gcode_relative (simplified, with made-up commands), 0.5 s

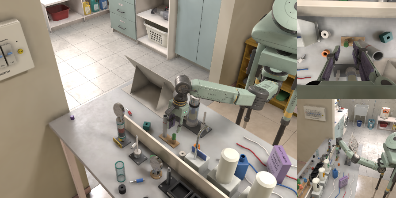R 818 -271 1007, 11 -3 -99, -17 -99 1, 36. Base. Camera 1626 188 1944, -61 -47 -64, -60 80 -1

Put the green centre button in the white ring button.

G91 G1 X1.2 Y-0.2 Z-34.3 A0.4 B0.3 C0.0 S36.3
